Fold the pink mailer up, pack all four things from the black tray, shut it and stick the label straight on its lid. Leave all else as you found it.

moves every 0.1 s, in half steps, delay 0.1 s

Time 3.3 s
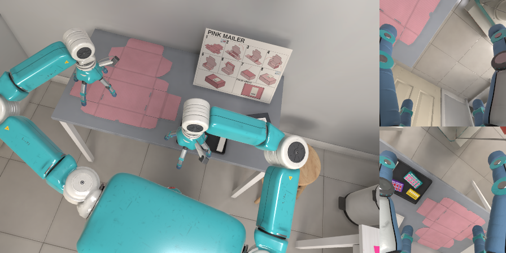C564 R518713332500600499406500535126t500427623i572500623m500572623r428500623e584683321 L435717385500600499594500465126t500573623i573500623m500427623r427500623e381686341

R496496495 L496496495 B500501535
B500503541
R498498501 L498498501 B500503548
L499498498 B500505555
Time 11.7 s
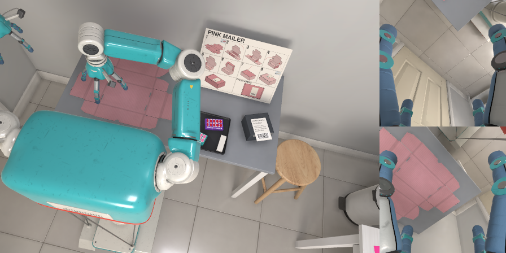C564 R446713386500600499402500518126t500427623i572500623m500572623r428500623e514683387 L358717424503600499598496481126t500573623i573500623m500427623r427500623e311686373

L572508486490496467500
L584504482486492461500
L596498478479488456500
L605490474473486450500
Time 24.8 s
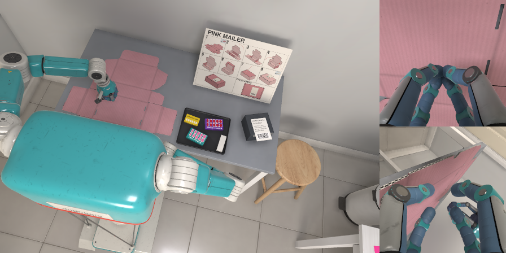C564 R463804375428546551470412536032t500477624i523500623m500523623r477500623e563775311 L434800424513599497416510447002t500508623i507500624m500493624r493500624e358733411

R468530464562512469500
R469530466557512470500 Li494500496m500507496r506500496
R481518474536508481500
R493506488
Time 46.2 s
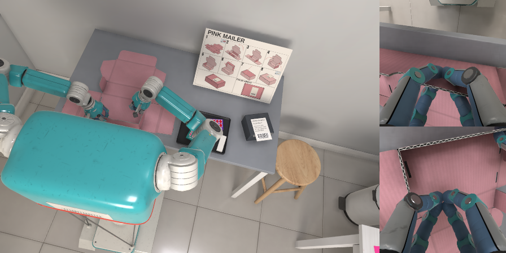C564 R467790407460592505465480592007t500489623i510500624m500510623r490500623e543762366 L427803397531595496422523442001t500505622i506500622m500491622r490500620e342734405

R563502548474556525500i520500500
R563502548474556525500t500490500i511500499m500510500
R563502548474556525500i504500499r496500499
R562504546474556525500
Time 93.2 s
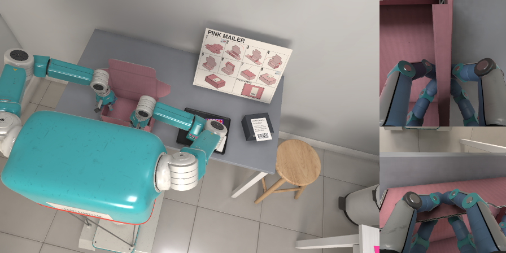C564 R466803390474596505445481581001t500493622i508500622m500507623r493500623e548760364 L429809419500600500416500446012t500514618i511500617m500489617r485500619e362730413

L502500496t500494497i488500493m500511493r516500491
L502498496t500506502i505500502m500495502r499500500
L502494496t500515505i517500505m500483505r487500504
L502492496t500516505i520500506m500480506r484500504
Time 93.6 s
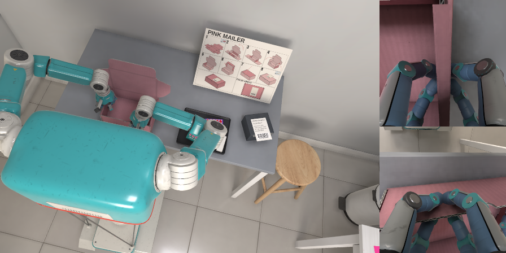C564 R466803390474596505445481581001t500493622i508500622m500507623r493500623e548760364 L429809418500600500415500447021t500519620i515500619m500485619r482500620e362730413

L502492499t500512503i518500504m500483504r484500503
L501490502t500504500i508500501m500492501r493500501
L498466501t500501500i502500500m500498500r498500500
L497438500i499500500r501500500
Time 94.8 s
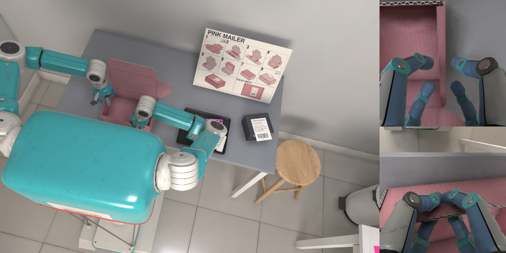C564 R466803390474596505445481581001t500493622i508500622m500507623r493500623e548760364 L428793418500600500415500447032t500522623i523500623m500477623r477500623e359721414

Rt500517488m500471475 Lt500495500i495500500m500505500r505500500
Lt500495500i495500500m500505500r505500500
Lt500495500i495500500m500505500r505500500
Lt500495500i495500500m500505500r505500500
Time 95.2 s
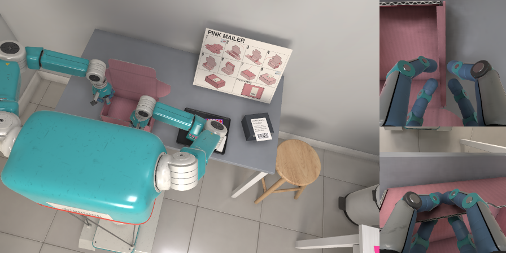C564 R466803390474596505445481581001t500493622i508500622m500507623r493500623e548760364 L428793418500600500415500447019t500515623i517500623m500483623r483500623e359721414

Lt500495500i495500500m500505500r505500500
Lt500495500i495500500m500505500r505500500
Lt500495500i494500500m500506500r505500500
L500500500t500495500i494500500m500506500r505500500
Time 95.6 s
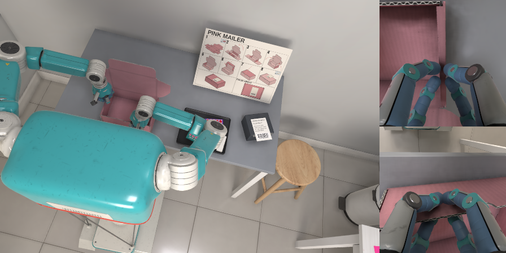C564 R466803390474596505445481581001t500493622i508500622m500507623r493500623e548760364 L428793418500600500415500447009t500510623i512500624m500488624r487500623e359721414

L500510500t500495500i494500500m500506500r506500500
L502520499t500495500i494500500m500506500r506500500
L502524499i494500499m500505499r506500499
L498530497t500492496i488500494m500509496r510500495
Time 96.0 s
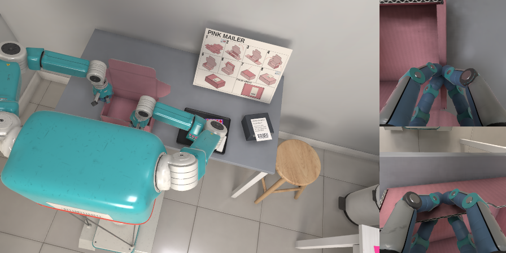C564 R466803390474596506445481581001t500493622i508500622m500507623r493500623e548760364 L429794419500600501415501447000t500506625i509500625m500494624r491500624e360722414

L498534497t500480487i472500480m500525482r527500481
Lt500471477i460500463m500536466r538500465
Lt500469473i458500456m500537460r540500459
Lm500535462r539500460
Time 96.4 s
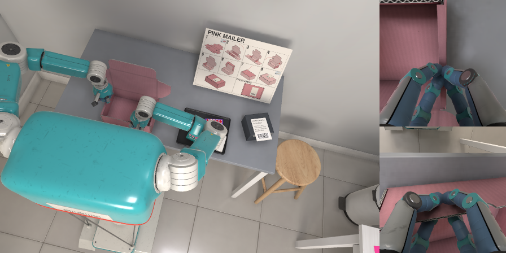C564 R466803390474596506445481582001t500493622i508500622m500507622r493500623e548760364 L429795419500600501415501447000t500506624i509500625m500498622r493500623e360723414

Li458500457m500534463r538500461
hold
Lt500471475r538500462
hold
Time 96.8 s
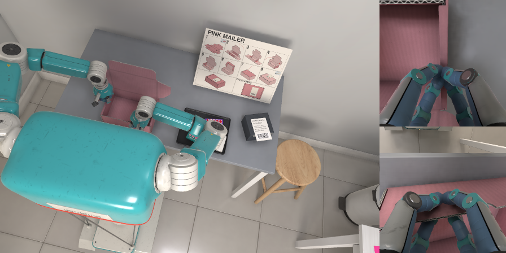C564 R466803389474596506446481582001t500493622i508500622m500507622r494500623e548760364 L430795419501600501415501447000t500505623i507500624m500498622r494500623e360723414

Rt500513492i477501484m500477483r524501482
R501504502t500505497i491500495m500491495r509500495
R501502502t500499500i501500500m500501500r499500500
R501498502t500498500i502500500m500502500r498500500
R501496502t500497500i503500500m500503500r497500500
Rt500496500i504500500m500504500r496500500
R501488502497502500500t500486500i514500500m500514500r485500499 L492524499t500471476i460500459m500534464r537500463
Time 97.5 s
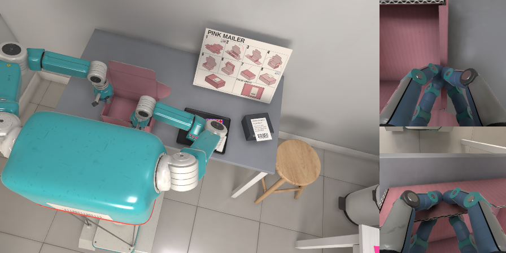C564 R466802389475597505445482582008t500489622i510500622m500510623r490500623e548760364 L430795419501600501415501447000t500505623i507500624m500498622r494500623e360723414

R505444504497506500500t500481500i518500500m500520499r480500499 L489496498t500484486i472500475m500522479r526500478
R520402507501508504500t500496501i505500501m500506501r495500500 L494466495t500508498i500500494m500494497r497500496e497476502
R563412511506506525500t500496501i506500501m500507501r493500501 L530462480t500529500i527500499m500470501r473500500e526476508
R606446511510502547500t500491500i511500500m500510500r490500500 L566480461t500527501i529500500m500467503r471500501
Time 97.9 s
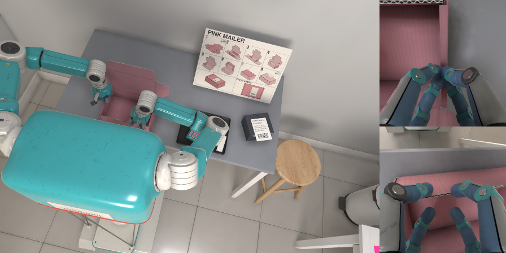C564 R468791391474596505449481584036t500475623i523500623m500524623r476500623e550756367 L428792419500600500415500447000t500506622i507500623m500497620r493500622e359721414

R624466515513500560500t500480500i520500500m500519500r480500500 L585494454t500524502
R612472519515498564500t500481500i520500500m500519500r481500500 L579496459m500485501
R601476522517500570500 L545498474t500505500i506500500
R595480527519502573500e521530377 L514498489
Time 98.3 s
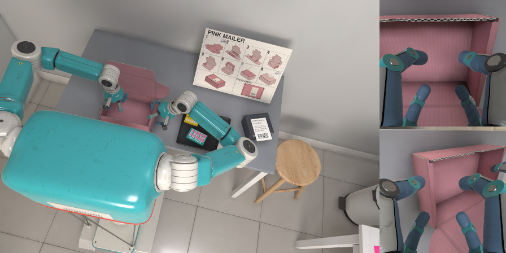C564 R493781395433573513465453581069t500458624i540500623m500540624r460500624e579752332 L446790409500600500415500447058t500536624i535500623m500465623r465500623e376722416

R586482541521508572500e483558418 Lr499500500
R573484558520512567500e457572460
R558484581523522560500e443572500
R541484594520528550500
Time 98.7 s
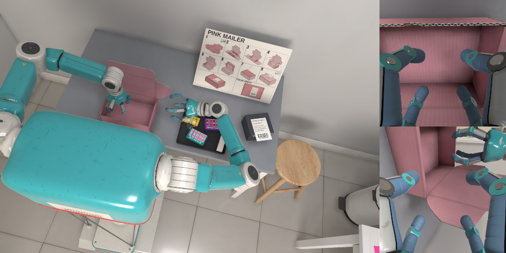C564 R508776404409533524496433574076t500455623i544500623m500544623r456500623e575762321 L446790409500600500415500447060t500537623i537500623m500463623r464500623e376722416

R521490564512520529500
R505496524
R501498502501502502500
hold
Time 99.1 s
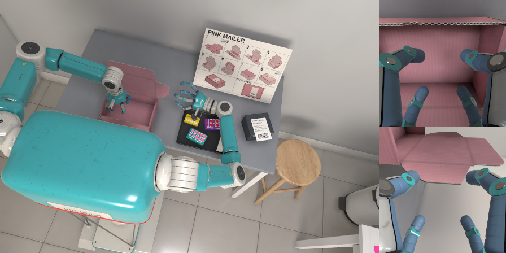C564 R514773418408508538522428566076t500455623i545500623m500544623r456500623e566770325 L446790409500600500415500447060t500537623i537500623m500463623r464500623e376722416

R499500506 L499504498
R501498544497502500500 L498536497500498500500
R497498582496504501500 L496570495
R465498581 L496586498
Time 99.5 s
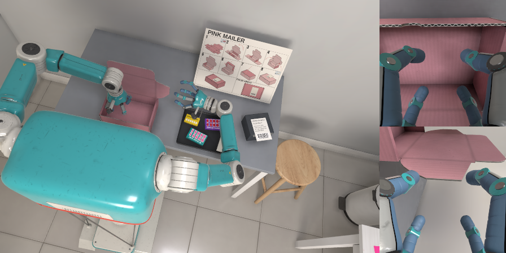C564 R514773422408507539523429567076t500455623i545500623m500544623r456500623e565770329 L446793409500600500416500446060t500537623i537500623m500463623r464500623e376724416

R438498554498502501500 L499582498
R452498523 L499560496
R484498505 L500536497
L502524499e505510496
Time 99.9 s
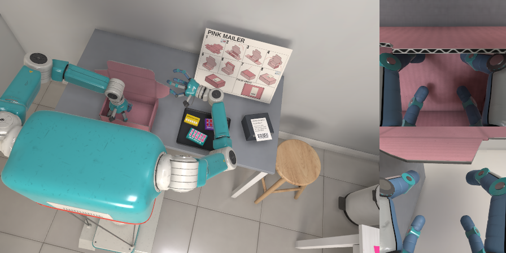C564 R506774435409507540525430567076t500455623i545500623m500544623r456500623e559770341 L445810409500600500416500446060t500537623i537500623m500463623r464500623e378734413

R498498494 L500522500e505510496
R491498474500498500500 L499516498e503508498
R485498456500496500500 Lr499500501
R482498449500494500500e517506460 Lm500499501
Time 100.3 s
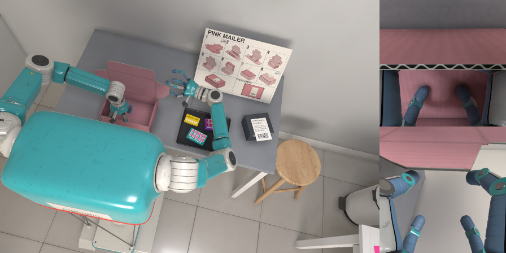C564 R504773432409507540524430567076t500455623i545500623m500544623r456500623e559771339 L446813409500600501416501446060t500537623i537500623m500464623r464500622e379735413

R478498447500492500500
R472498449500488500500
R465498456500486500500 Li500500501r498500502
R452498476498482501500t500498500
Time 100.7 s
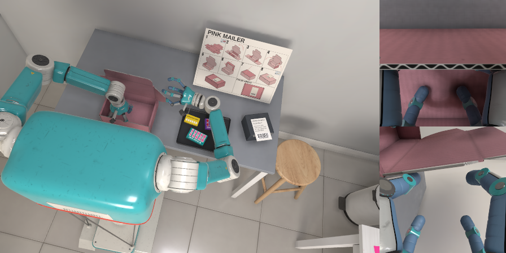C564 R500773421407507535520430568074t500457623i545500623m500544623r456500623e562772332 L446813409500600501416500446060t500537623i537500623m500464622r464500622e379735413

R440498500498478501500t500497500 Lm500498502
R438498521500484500500t500496500
R446500531500492500500t500499500
R464502525t500510499i488500499m500488498r512500498 Lr497500502
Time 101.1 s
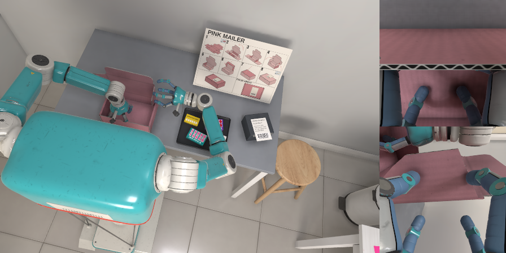C564 R489773419403507522511430571076t500455623i545500623m500544623r456500623e558773338 L446813409500600501416501446059t500537623i537500623m500464623r464500623e379735413

R482502516t500519496i475500495m500476494r524500494
R492504509t500527492i462500488m500464487r536500487 Lm500497501
R493504508t500521494i469500490m500474491r526500491
R493504508t500491503i510500503m500512504r487500504
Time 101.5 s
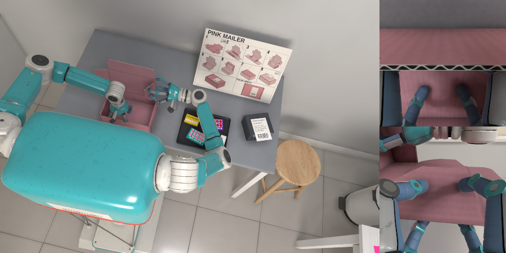C564 R483774422402507521510430571040t500473620i527500620m500526619r475500619e554773342 L446813409500600501416501446059t500537623i537500623m500464623r464500623e379735413

R495504506t500485506i520500507m500522508r479500508 Lr496500502
R494504505t500486505i524500508m500526508r475500508 Lt500499501m500496501
R494502505t500498501i513500504m500509503r494500502
R495502506m500497500r503500500 Li501500501
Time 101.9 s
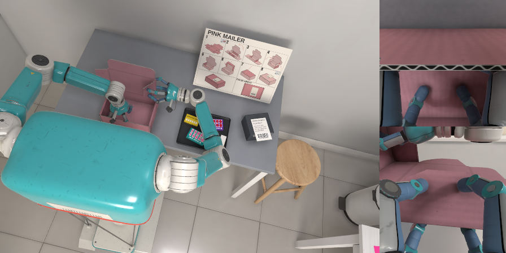C564 R482775423402507521510430571055t500467623i535500623m500536624r464500624e553774343 L446813409500600501416501446059t500537623i537500623m500464623r464500623e379735413

R495502506t500504500i497500500r507500499 Lt500500499
R495502506t500499500i493500498m500493499r507500499 Lr495500502
R495504506i491500498m500493499r507500499
R496504505i492500498m500494499r506500499
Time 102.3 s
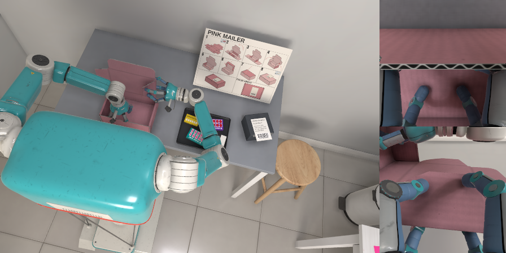C564 R481776424402507521510430571051t500469623i538500625m500533624r468500624e552774344 L446813409500600501416501446059t500537623i537500623m500464623r464500623e379735413

R496504505i498500500m500494500r506500500 Lm500495501
Rm500495500r505500500 Lt500500501
R498502504m500495500r505500500 Lr494500502
R498504504m500495500r505500500 Lr494500501
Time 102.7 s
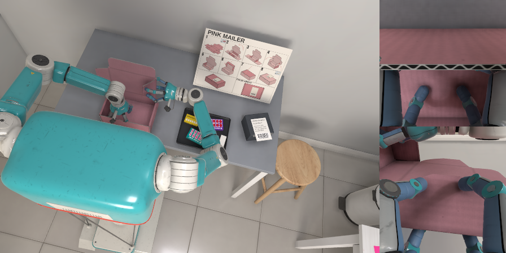C564 R480777425402507521510430571047t500466623i534500624m500527623r474500623e551774345 L446813409500600501416501446059t500537623i537500623m500464623r464500623e379735413

R496504505t500506499i489500497m500491497r508500497
R496504505m500493497r507500497 Lm500495500
R498504504t500507499i488500497m500493497r507500497 Lm500494500
R498504504t500506499i491500498m500492498r507500498 Lr494500502
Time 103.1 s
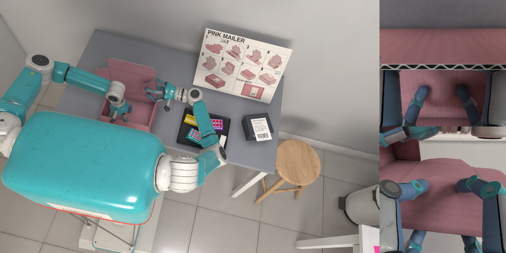C564 R479778426402507521510430571038t500470622i529500622m500521622r481500621e550774345 L446813409500600501416501446060t500537623i536500623m500464623r464500623e379735413

Rt500506498i491500497m500491497r507500497 Lr493500502
Rt500506498i490500497m500491497r508500497 Lm500497501
R500500503t500506499i489500497m500491497r509500497 Lt500500499i502500501
Rt500505499i490500497m500491496r509500497 Lm500499501
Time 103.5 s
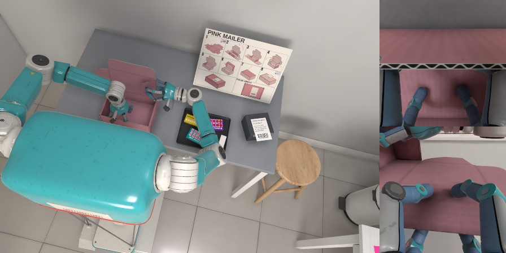C564 R479778426402507521510430571024t500477621i522500621m500514620r487500620e550774346 L446813409500600501416500446063t500537623i536500623m500461623r464500623e379735413

R500498500t500506499i489500496m500491496r509500496
Rt500506498i489500496m500490496r510500496 Li502500500m500500501
Rt500505498 Lt500500501
R503498500t500497501i498500499m500502500r499500500
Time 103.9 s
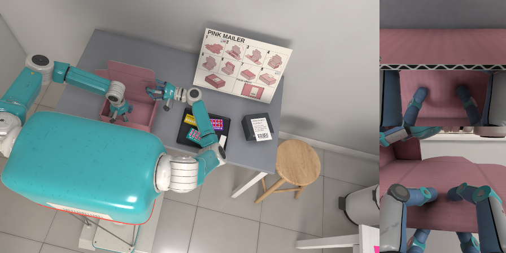C564 R479778426402507521510430571013t500483620i517500620m500509619r491500619e550774346 L446813409500600501416501446063t500537622i536500623m500461623r464500623e379735413

R503496498t500482503i515500502m500522504r478500504 Lm500501501r492500502
Rt500473504i527500503m500535504r465500504
R504496499t500476502i529500502m500536503r464500502 Li502500501m500502501
R503496500i525500500m500523500r477500500 L496516498i502500501
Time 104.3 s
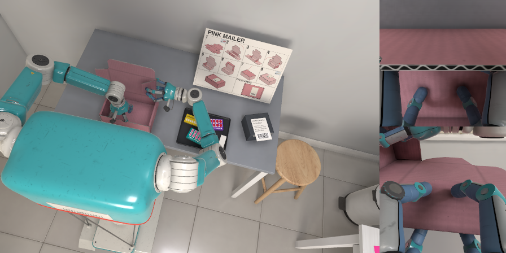C564 R480778426402507521510430571054t500463623i533500623m500531623r470500623e550774345 L446813409500600501416501446062t500537623i537500623m500461623r464500623e379735413

R502496499i517500499m500510500r490500500 Lm500502501
R502496499i511500499r497500500 Lm500503501
R503496498i499500500 Lm500503500
Ri494500500
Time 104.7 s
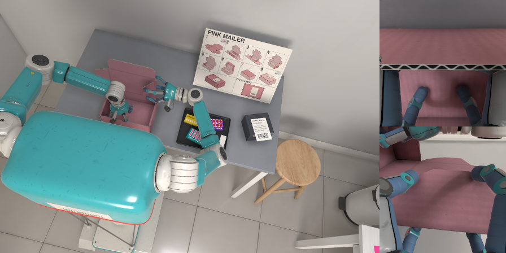C564 R480777425402507521510430571079t500454623i554500623m500546623r454500623e551774345 L446813409501600501416501446062t500537623i537500623m500461624r463500623e379735413

R508496497i493500501 Lm500504500
R533496490e522492486 Lt500499500
R561496482i497500501 Lr492500502
R575496477i497500500 Lm500505500
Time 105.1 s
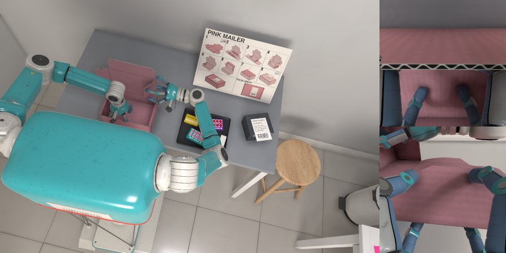C564 R483777424403507521510430571079t500454623i548500623m500546623r454500623e553773343 L446813409500600501416501446062t500537623i537500623m500461623r463500623e379735413

R572496479
R543496488i499500500
R515498496 Lm500506500
Lt500499499
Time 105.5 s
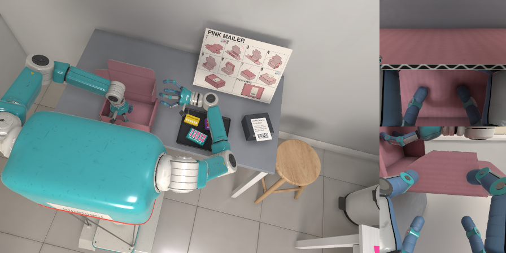C564 R497776420403507521510430571079t500454623i545500623m500546623r454500623e559772338 L446813409500600501416501446062t500537623i537500623m500462623r463500623e379735413

hold
hold
R510502453494500472500t500504500i496500500m500496500r504500500 L496476498m500507499
R521506404489500446500t500505500i495500500m500495500r505500500 L496434498
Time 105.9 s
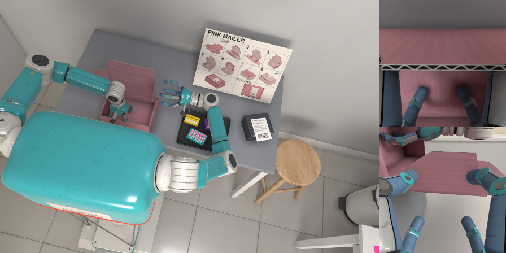C564 R497776420403507521510430571079t500454623i545500623m500546623r454500623e559772337 L446813409501600502416501446061t500536622i537500623m500462623r463500623e379735413

R523504383488500437500t500505500r505500500 L499388498t500501501i500500499m500500499r501500500
R511504392485498436500t500505500i495500500m500495500r505500500 L492374496498500497500t500506500i504500499m500492500r501500498
R478506424484498435500t500505500i495500500m500495500r505500500 L453406500491500472500t500508500i507500499m500488500r498500498e386478495
R446506455484498432500t500503500i495500499m500495499 L411446504485500444500t500507500i506500500r497500499e298516461
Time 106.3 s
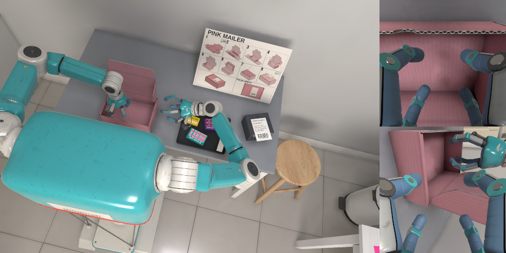C564 R502779398416551518480439577069t500460623i541500623m500542623r459500623e578756324 L445793408501600500416501446059t500538623i538500623m500466623r458500624e375724416

R429504468484498432500t500513497i480500495m500480495r520500495 L385466503483498430500m500494500
R428506474484500432500t500505499i492500498m500492498r508500498 L388470501485500429500
R428508487485502436500t500499501i503500501m500502501r498500501 L410472513484500432500
R417508502489502441500r491500502 L424478532485498434500e390522393
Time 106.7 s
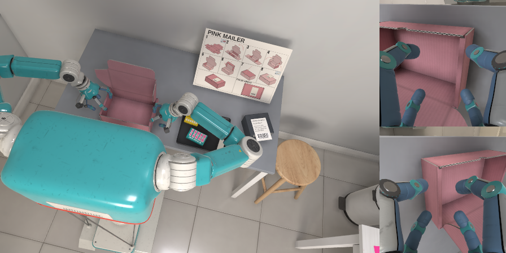C564 R489783389452587509454466582045t500469621i527500621m500528621r472500621e575748346 L425784408546588489424533444075t500544623i544500623m500456623r456500623e331726400

R404510515488502444500 L432482549485498434500e431550407
R395510523487500445500t500498500e330470630 L435484553485500434500
R421518551491500462500e368452591 L447482567488494434500
R462528586498500484500e426464545 L464482579489488436500
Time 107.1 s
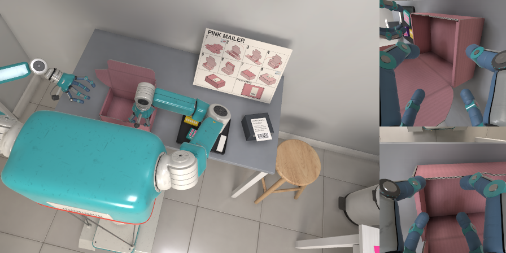C564 R470786392493600501446496584059t500464623i536500623m500536623r464500623e544744377 L410779417582555482447559439075t500544623i544500623m500456623r456500623e313734380

R492522573 L489480593491480442500e549612486
R502508529 L507480602492474449500e578622494
R500500503 L507490572494480465500e567586500
L504496529496490485500
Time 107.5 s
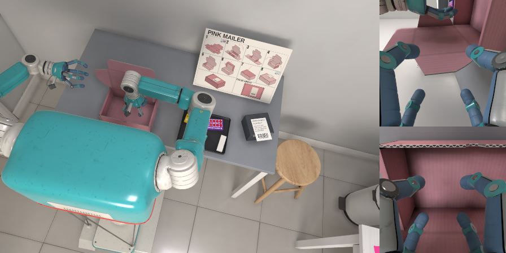C564 R465790405500600499446501584060t500463623i536500623m500536623r464500623e534739383 L406774437599514492485570430075t500544623i544500623m500456623r456500623e323756376

R502498499
L503498498500500500500
hold
hold
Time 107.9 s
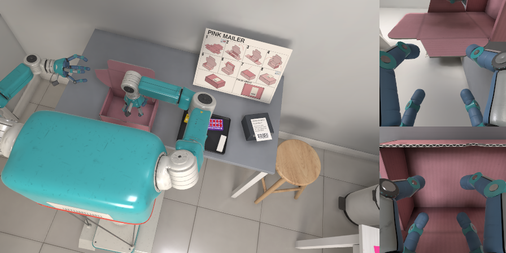C564 R465790405500600499446500584060t500463623i536500623m500536623r464500623e534740383 L407773441600507496492570429075t500544623i544500623m500456623r456500623e327760376

hold
R499496496 L499496498
hold
hold
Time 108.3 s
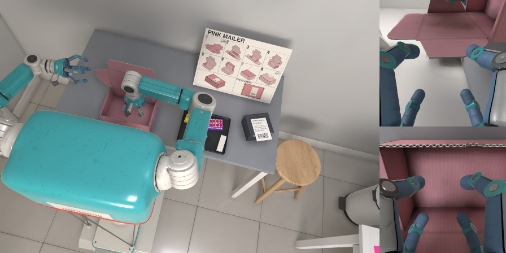C564 R465790405500600499446500584060t500463623i536500623m500536623r464500623e534740383 L407773441600507496492570429075t500544623i544500623m500456623r456500623e327760376

R502536499 L518500541497496500500
R505574496 L539500576496494501500
R505588496 L566500558
R502582499 L578498521498498501500
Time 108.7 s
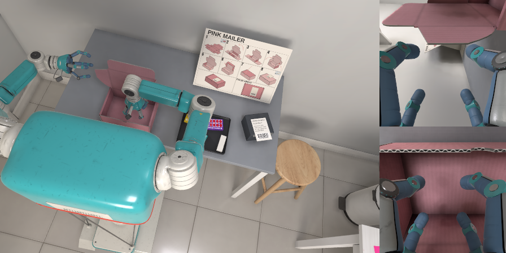C564 R466798404500600499446501584060t500463623i536500623m500536623r464500623e534744381 L411773450600507498494569428075t500544623i544500623m500456623r456500623e333761383

R498558497 L551498502
R500536497 L516496498
R500526497
R499522498 L498498494
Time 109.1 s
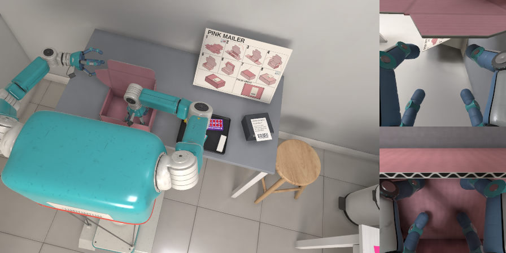C564 R466813404500600499446500584059t500463623i536500623m500536623r464500623e533750378 L422774453600507499494568427075t500544623i544500623m500456623r456500623e340762387

R500520497 L498496474500502500500
L494498455500504500500e467504472
Ri501500501m500501501r500500501 L494496445500506500500e463502468
Rm500502501 L497496442500508500500e470504470
